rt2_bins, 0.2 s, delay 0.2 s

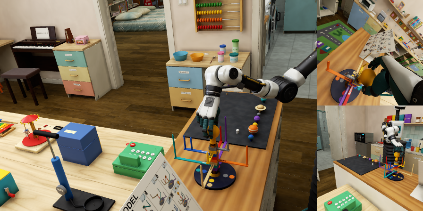R 647 -202 235, 1 -1 -100, 80 60 0, 59, tips 15 10 124, 23 84 125, 6 84 126, -10 40 66, -21 40 59. Base. Camera 1170 646 894, -31 -83 -46, -90 41 -13

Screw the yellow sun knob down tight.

0 128 128 128 128 127 168 97 128 128 128 128 128 128 128 128 128 128 128 128 128 128 128 128 128 128
